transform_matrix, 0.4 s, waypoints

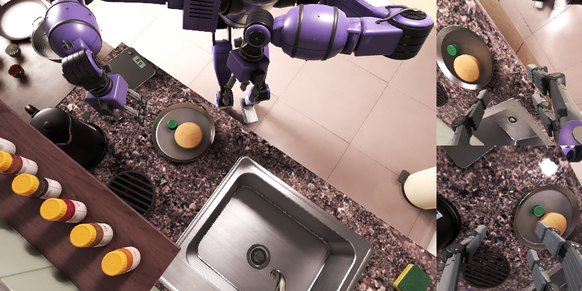R 410 -475 1073, 8 14 -99, 20 97 15, 81. L 403 -125 1081, 21 -19 -96, -32 91 -25, 73. Camera 804 -252 1888, -29 5 -96, 16 99 0
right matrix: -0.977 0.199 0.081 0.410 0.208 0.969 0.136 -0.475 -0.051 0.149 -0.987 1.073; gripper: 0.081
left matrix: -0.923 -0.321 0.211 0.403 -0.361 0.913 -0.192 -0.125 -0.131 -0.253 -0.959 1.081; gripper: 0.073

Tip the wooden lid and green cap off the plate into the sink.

right matrix: -0.914 0.370 0.165 0.380 0.403 0.871 0.281 -0.446 -0.040 0.323 -0.946 1.012; gripper: 0.023
left matrix: -0.746 -0.533 0.398 0.341 -0.663 0.652 -0.369 -0.207 -0.062 -0.540 -0.840 1.020; gripper: 0.023
